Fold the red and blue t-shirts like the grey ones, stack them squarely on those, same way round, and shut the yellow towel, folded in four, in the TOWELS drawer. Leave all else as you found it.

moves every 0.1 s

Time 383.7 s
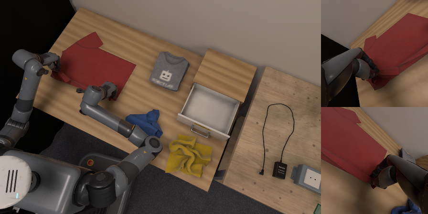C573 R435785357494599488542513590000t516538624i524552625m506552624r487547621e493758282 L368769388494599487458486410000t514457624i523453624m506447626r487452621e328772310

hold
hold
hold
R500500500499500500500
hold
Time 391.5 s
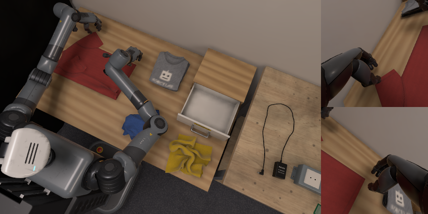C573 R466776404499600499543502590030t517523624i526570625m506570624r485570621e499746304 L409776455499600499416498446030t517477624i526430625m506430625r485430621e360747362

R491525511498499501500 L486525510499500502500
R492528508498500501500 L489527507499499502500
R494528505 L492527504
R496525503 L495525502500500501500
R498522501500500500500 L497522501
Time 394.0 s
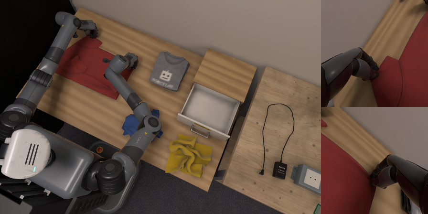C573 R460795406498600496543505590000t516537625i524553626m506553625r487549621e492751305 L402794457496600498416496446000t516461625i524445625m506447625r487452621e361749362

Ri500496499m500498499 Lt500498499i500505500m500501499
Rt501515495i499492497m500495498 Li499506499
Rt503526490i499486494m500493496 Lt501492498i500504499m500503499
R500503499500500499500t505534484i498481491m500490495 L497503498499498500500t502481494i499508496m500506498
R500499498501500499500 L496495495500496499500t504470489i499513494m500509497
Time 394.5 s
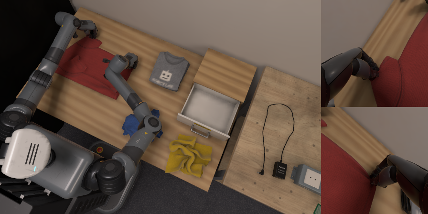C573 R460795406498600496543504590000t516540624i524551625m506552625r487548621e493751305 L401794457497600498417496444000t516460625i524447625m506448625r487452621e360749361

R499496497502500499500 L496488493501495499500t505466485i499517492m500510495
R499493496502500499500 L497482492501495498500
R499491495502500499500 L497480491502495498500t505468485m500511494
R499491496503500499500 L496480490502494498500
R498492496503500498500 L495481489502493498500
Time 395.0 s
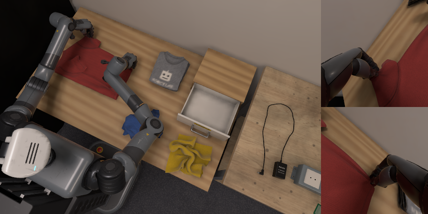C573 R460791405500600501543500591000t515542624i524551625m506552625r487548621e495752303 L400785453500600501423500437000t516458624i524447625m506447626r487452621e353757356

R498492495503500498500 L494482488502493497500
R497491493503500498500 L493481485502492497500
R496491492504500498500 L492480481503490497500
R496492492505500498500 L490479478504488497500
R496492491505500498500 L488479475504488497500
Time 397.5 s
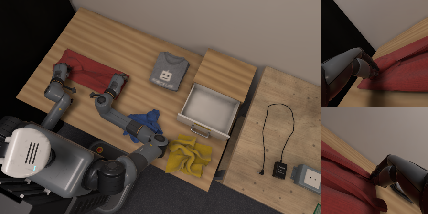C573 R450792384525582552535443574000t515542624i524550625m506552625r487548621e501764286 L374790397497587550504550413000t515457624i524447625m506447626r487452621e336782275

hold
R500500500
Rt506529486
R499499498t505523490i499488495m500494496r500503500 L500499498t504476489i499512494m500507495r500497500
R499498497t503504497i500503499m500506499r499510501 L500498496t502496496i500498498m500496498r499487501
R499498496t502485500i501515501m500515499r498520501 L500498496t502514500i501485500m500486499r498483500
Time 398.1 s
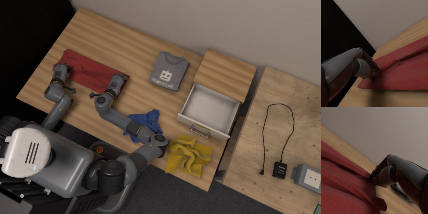C573 R450792383524582551535443575000t515542623i524552625m506554625r487551621e501764285 L374790397497587550504550414000t516456623i524445625m506444625r487448621e336782274

R498497496t501479500i502518500m500512499r499516500 L500498496t502518500i501486500r499484500
R498497496t501479501i501516500m500513500r499509499 L501498495t501522501i501485500m500487500r499491499
R498497496t500490500r499507499 L501498495t500512500i501493500m500494500r499492500e493497499
R498497496t500498500 L501498495e491497500
R498498496i500501500 L500498496r500497500
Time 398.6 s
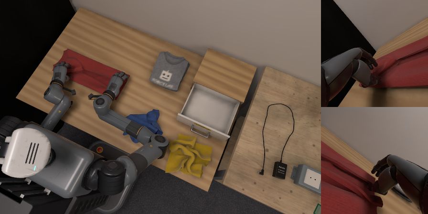C573 R449790381524582552535443575033t517522623i526571625m506571624r485570621e502764285 L374789394497587550504550414032t517478623i526429625m506429624r485430621e334781273

R498496495499499501500 L499496497498502500500
R498492495498497502500 L500492497496505500500
R497490495497495502500 L501490498495508500500
R496490495496495501500e509492500 L502490498495509500500t500499500
R497489496495494501500 L503489498494509500500
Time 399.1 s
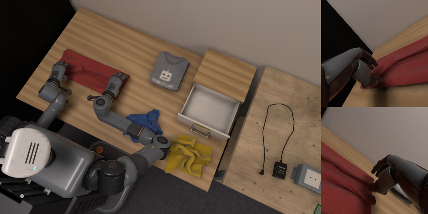C573 R447786378520585549531447579032t517523623i526571625m506571624r485571621e504762284 L375785393502590544495544410033t517478623i526428625m506429624r485429621e327779276

R498489496494493502500 L503489499494510501500
R499489497494492502500 L505489499494512501500
R499488499494491501500 L507489499494514502500
R500488501494490501500 L509489500494515502500
R500488502494490501500 L511489503495516503500
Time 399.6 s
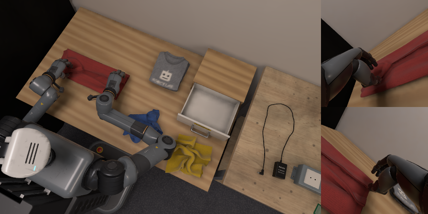C573 R446781377511590542520456588032t517523623i526571625m506571624r485571621e510757283 L378780392508594534475535410032t517477623i526428625m506429624r485429621e316774288

R500488502493489501500 L513489505495517503500
R501489502493489501500 L516490507495517503500
R501490502494490500500e511482502 L518491509495516502500
R500490502494490500500 L519492511495515502500
R501492502494490501500 L518493512495514502500
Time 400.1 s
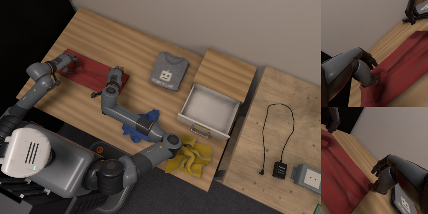C573 R446775378502595531501469595032t517523623i526571625m506571624r485571621e516748284 L387774396511597520444523420032t517477623i526428625m506429624r485429621e310768307

R501493502495491501500 L518494512496513502500
R500494502496492501500 L518495511496511502500
R500496502496493500500 L517496510497510502500
R501497502496494500500 L515497510497509501500
R501496502496494500500 L514498510497509501500
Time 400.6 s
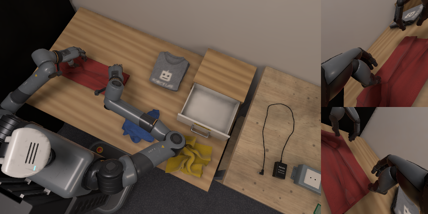C573 R446772378497597523486477596032t517523623i526571625m506571624r485571621e519742285 L397772402511599511428515433032t517477623i526428625m506429624r485429621e313763324

L510499506
R501499500499499501500 L504499502500502500500
R500500499
R500500499500500500500
R500500500
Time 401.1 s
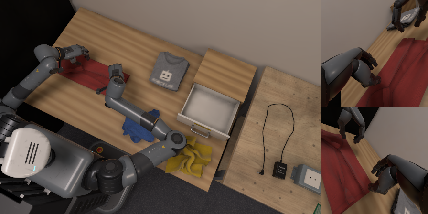C573 R446771379496598520483479596032t517523623i526571625m506571624r485571621e520740285 L399771403510599509424514437032t517477623i526428625m506429624r485429621e314762328

B500500506
B500500520
R499500500 L499500500 B500500539
B500500554
R497500500 L497500500 B500500563
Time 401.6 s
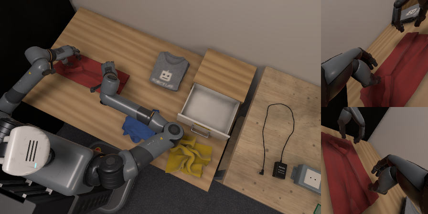C573 R436772382494598520476479595032t517523623i526571625m506571624r485571621e516740297 L388771403509599510429514431032t517477623i526428625m506429624r485429621e307762319

B500500566
B501500564
B501500556
B501500544
B501500529
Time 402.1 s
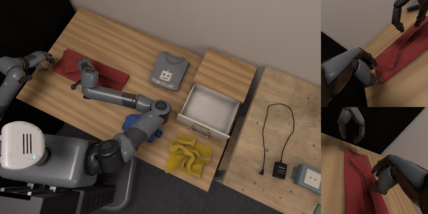C573 R404772386490598518453479586032t517523623i526571625m506571624r485571621e503740321 L352771394507599512448514416032t517477623i526428625m506429624r485429621e295762296

B501500512
R503500500 L503500501
hold
hold
R499499500
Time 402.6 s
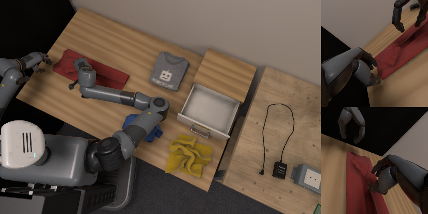C573 R402772386490598518452479585032t517523623i526571625m506571624r485571621e502740323 L349771394507599512450514415032t517477623i526428625m506429624r485429621e294762294

hold
hold
hold
Le503504500
Le510511501
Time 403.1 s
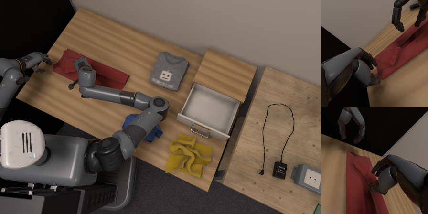C573 R401771386490598518452479585032t517523623i526571625m506571624r485571621e502740323 L349772394507599512450514415032t517477623i526428625m506429624r485429621e295763294

Le515515501
L501499501500501500500e515514502
R498500500499499500500 L502500505500504500500e509506507
R495500501499497499500 L503500510500507500500e503499512
R493500503499496499500 L504500513500509500500
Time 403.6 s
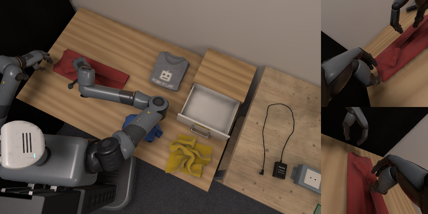C573 R400771387490598517449481584032t517523623i526571625m506571624r485571621e502740324 L350771397508599512444514419032t517477623i526428625m506429624r485429621e301767298

R492500503498496499500 L504500514500510500500
R490500503498496498500 L505500515500511500500
R488500503498495498500 L505500516500512500500
R485500505498494499500 L505500518500514500500
R482501506498494499500 L506500520500515500500
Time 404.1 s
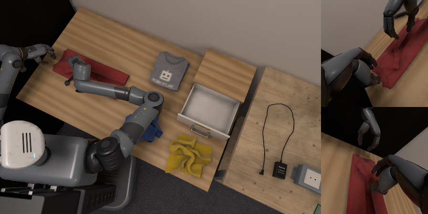C573 R394772388491599512442485580032t517523623i526571625m506571624r485571621e497738329 L353772405509599509428513432032t517477623i526428625m506429624r485429621e302763308

R479501507498494498500 L507501521500516500500
R477502508498494498500 L507501521500517500500
R474502509497493498500 L508501521500517500500
R473502509497493498500 L508500521500517500500
R472502509498493498500 L508501520500518500500
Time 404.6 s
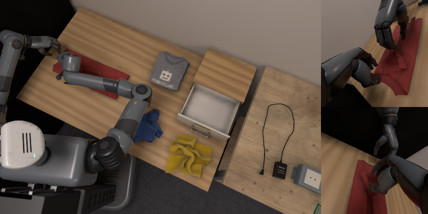C573 R380773393495600506431492572032t517523623i526571625m506571624r485571621e484735336 L357772416511599505410513458032t517477623i526428625m506429624r485429621e308756325

R500500500500500500500 L500500500500500500500
hold
hold
hold
hold
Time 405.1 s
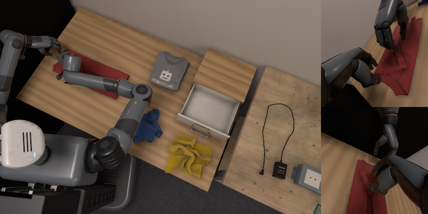C573 R381773393494600506432492573032t517523623i526571625m506571624r485572621e484735336 L358772416511599505410513459032t517477623i526428625m506429624r485429621e308756325

R501499499
R506499498500499500500 L502500499
R512500497500498500500 L505500499
R517501495500498500500 L508500498
R522501494499497499500 L510500497500501501500
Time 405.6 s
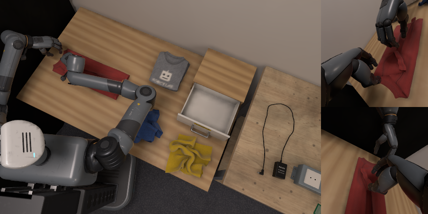C573 R386773392494600506430492571032t517523623i526571625m506571624r485572621e488735334 L359772416512599505410513458032t517477623i526428625m506429624r485429621e308756325

R526501492499496499500 L511500497
R530502492499495499500 L512500498
R535504490499495499500 L514501499500501500500
R540504489499494499500e533489479 L516502499
R544506488498493499500 L516502500500501501500
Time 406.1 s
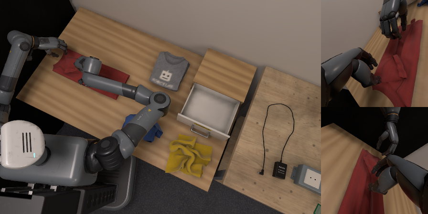C573 R406775386496600504423494563032t517523623i526571625m506571624r485572621e504732326 L367773415510599505409512460032t517477623i526428625m506429624r485429621e311757326

R546507488498493499500 L516501502499501501500
R548509487498493498500 L514502504499503500500
R548512487498493498500 L513503506500506500500
R546515488499494498500 L512503507500508500500
R543518489499495498500 L510502508500509500500
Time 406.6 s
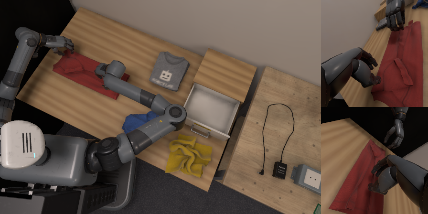C573 R429780379498600502416497554032t517523623i526571625m506571624r485572621e520725309 L374774417510599503406510468032t517477623i526428625m506429624r485429621e316755331

R533519492498496498500 L508503508501508500500
R522519494498497499500 L507503507501507500500
R512519496 L504502505500505500500
R506519497 L503501503500503500500
R503517499e499503501 L502502502500502500500
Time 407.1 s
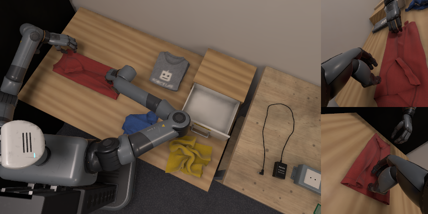C573 R441792376499600500414500550032t517523623i526571625m506571624r485572621e523725303 L378776421510599502403510479032t517477623i526428625m506429624r485429621e320753336

R501515499 L502502502500502500500
R500508500
L500500500
hold
hold
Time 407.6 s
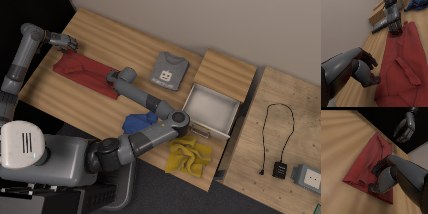C573 R441795376500600500414500550032t517523623i526571625m506571624r485571621e523726303 L378776421510599502402510481032t517477623i526428625m506429624r485429621e321752337

R503501498
R506501497
R509501496
R510501495
R512501495t500499500i500499499
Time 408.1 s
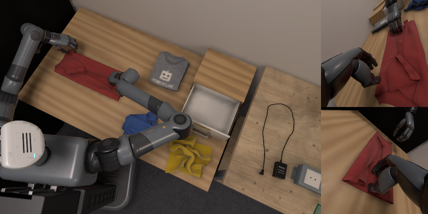C573 R445795374500600500414500550032t517523623i526572625m506571624r485572621e525724300 L378776421510599502402510481032t517477623i526428625m506429624r485429621e321752337

R513501494
R514501494
R514500493i500499500
R514500493t500499501
R513501494i500500501
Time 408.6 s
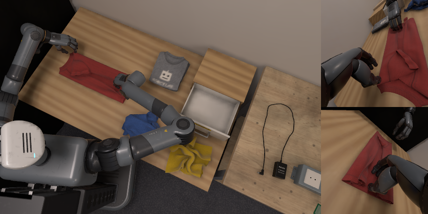C573 R452795371500600500414500550032t517523624i526571624m506571624r485572621e527720295 L378776421510599502402510481032t517477623i526428625m506429624r485429621e321752337

R511501495m500500501
R510501495t500498500
R509501496
R508501497m500499500
hold
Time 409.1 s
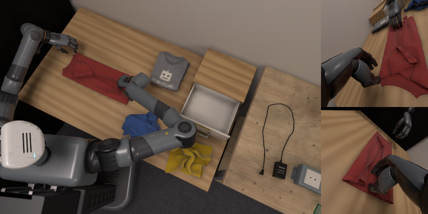C573 R457795369500600500414500550033t517522624i526571625m506571625r485572621e529718291 L378776421510599502402510481032t517477623i526428625m506429624r485429621e321752337

R502501499
hold
Ri500500499m500500499
R500501500
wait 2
R498489500i500500501
R495478501t501500500 L500500501500501500500
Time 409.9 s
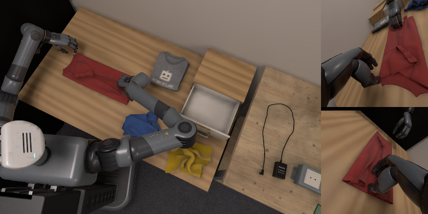C573 R457793369500600500414500550033t517522624i526571624m506571624r485572621e529717291 L378776421510599502402510481032t517477623i526428625m506429624r485429621e321752337

R492474501t500501500
R491475502 L500500500500501500500
R489482502 L501501501500501500500
R487488503500500499500 L501501501500502500500
R483493504 L501501501
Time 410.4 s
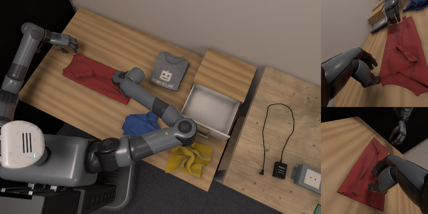C573 R451782370500600500414500550032t517522624i526571625m506571624r485572621e528714292 L378777421510599502402510483032t517477623i526428625m506429624r485429621e322752338

R478495505499500499500 L501501502500502500500
R472497506 L501502502500502500500
R467497509500500499500e489511526 L500502502500502500500
R462496510500500499500 L500503502500503500500
R457496511499499498500 L501504502500503499500
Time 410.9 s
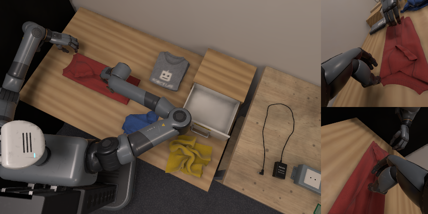C573 R438780373502600499414503550032t517523624i526571625m506571624r485572621e523720305 L379777422510599501401510487032t517477623i526428625m506429624r485429621e324750339

R453497512 L501505503500503500500
R449498513500500499500 L500504504500503500500
R448498514500500499500 L500504503500502500500
R448498514499500499500 L501505502500502500500
R450498515500500499500 L501505502500503500500
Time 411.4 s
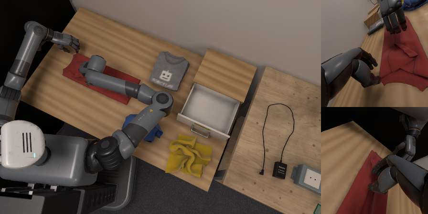C573 R408779381505600496413507550032t517523624i526571625m506571624r485572621e504728326 L379780424511599501401511492032t517477623i526428625m506429624r485429621e326749341

R453499515500500498500e458502529 L500505502500503500500
R457499514e461498524 L501504501500502500500
R461500512 L501504501500502500500
R465502512 L500504501
R469505512 L500504500
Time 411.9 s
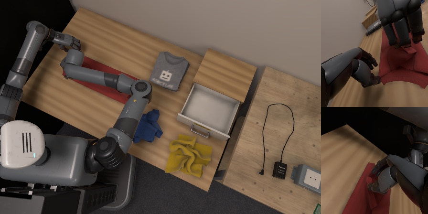C573 R385779388508600495414509550032t517523624i526571625m506571624r485572621e483729339 L379783425511599500401511496032t517477623i526428625m506429624r485429621e328748342

R472507511 L500504500
R474508510 L500504500
R476509509500500500500 L500504501
R478510508 L501504501
R479509508 L501503500
